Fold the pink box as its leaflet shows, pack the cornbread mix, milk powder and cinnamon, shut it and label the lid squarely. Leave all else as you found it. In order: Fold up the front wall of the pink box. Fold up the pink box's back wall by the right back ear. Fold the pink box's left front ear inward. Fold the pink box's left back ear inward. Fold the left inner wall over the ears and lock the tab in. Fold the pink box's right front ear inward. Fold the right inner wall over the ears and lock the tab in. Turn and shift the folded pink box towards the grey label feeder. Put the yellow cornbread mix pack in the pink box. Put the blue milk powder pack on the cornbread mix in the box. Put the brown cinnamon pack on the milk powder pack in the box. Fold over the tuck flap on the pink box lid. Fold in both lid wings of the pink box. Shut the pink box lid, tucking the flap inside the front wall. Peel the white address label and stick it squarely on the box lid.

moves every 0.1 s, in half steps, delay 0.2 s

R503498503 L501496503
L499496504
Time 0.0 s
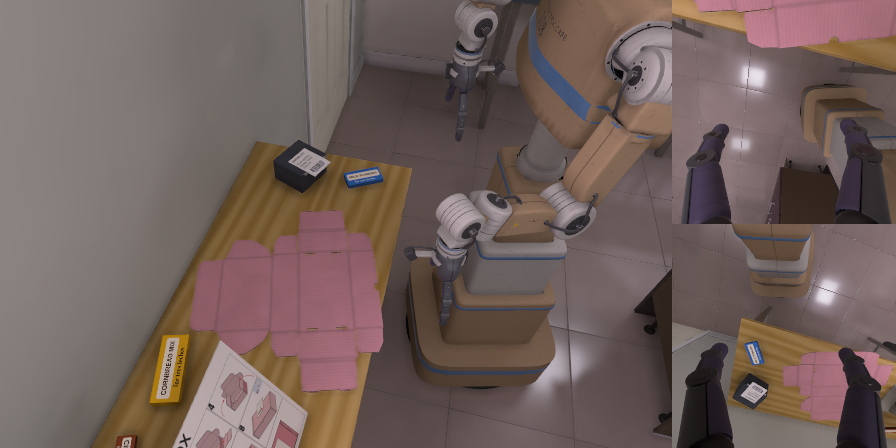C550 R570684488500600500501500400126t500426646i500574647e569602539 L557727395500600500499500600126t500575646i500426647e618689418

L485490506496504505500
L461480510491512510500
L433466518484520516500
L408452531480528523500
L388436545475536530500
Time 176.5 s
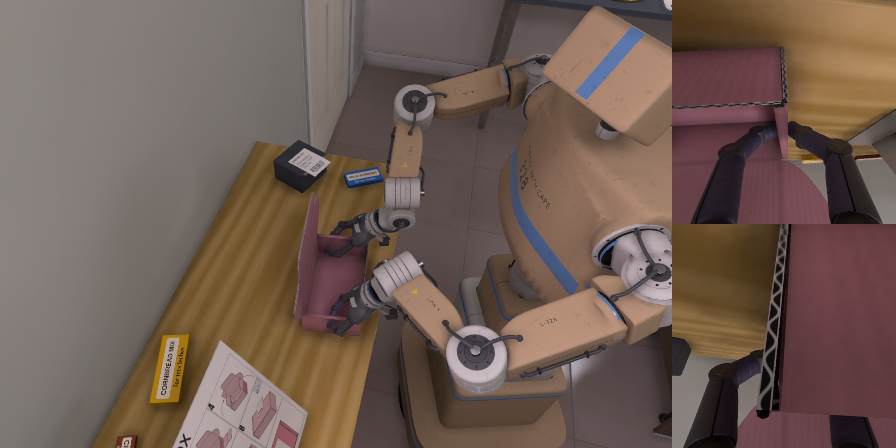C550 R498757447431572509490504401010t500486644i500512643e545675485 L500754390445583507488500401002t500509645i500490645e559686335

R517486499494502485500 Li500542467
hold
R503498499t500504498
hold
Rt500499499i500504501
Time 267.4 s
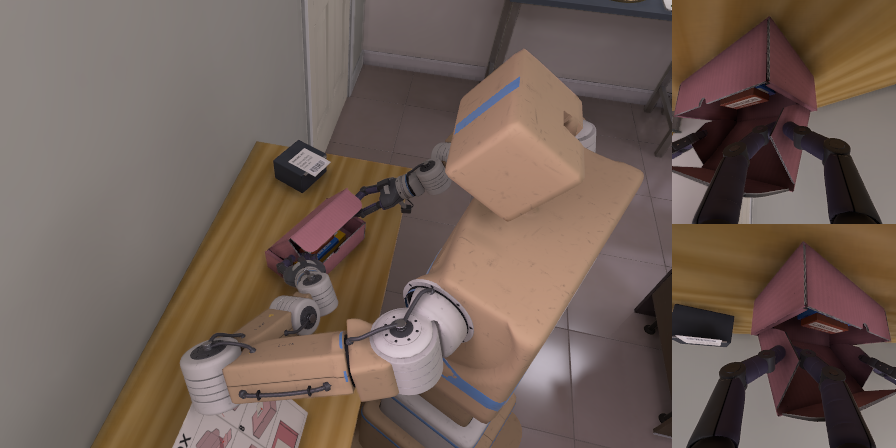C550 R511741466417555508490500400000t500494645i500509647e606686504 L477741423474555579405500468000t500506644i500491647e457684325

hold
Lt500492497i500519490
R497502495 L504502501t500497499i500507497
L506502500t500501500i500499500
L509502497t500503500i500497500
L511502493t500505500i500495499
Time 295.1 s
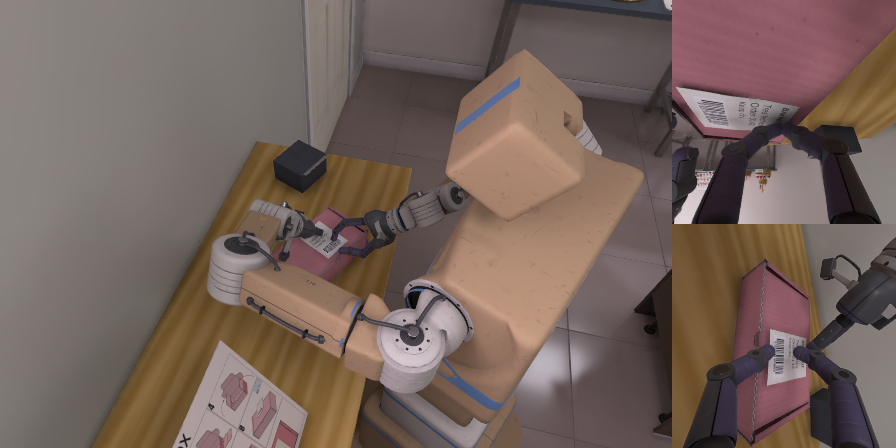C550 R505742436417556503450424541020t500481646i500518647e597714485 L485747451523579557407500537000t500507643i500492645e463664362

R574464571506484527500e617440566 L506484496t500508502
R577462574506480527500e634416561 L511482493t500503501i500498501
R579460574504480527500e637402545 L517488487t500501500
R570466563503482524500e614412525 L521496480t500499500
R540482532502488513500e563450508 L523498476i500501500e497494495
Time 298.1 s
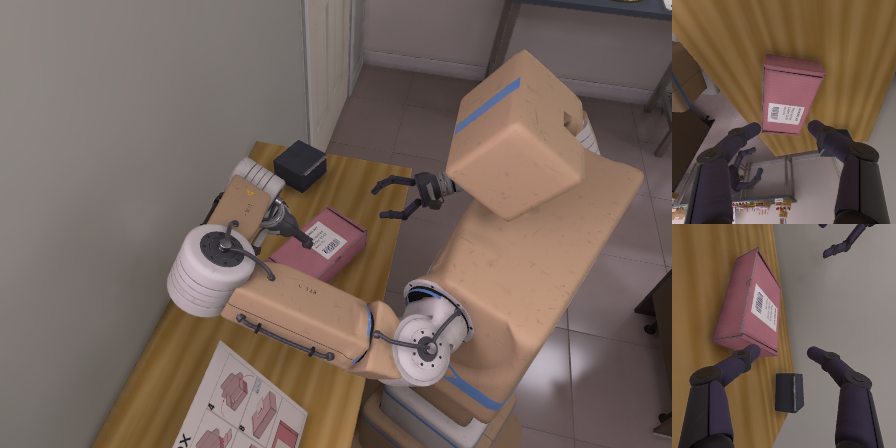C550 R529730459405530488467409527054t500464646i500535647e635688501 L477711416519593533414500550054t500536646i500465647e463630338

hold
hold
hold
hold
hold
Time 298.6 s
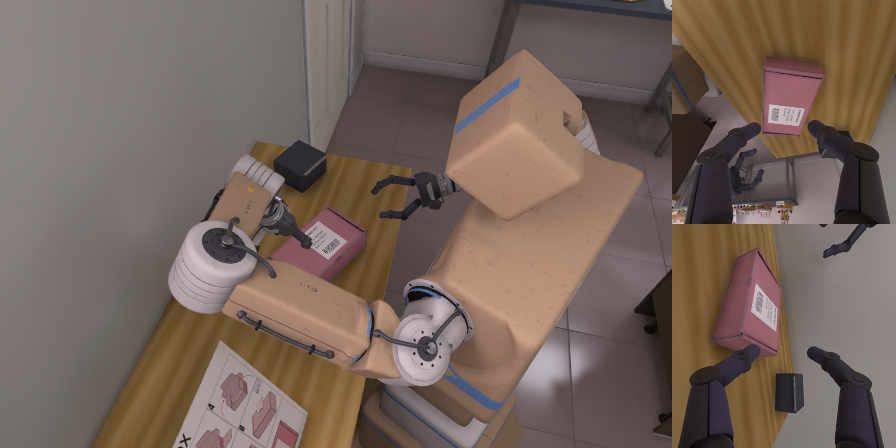C550 R529730459405530488467409527054t500464646i500535647e635688501 L477711416519593532414500551054t500536646i500465647e463630339

hold
hold
hold
hold
hold
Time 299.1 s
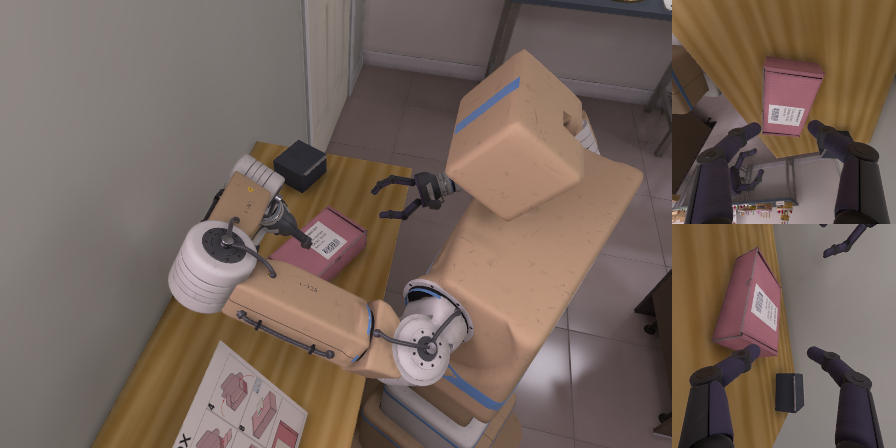C550 R529730459405530488467410527054t500464646i500535647e635688501 L477711416519593532414500551054t500536646i500465647e463630339

done
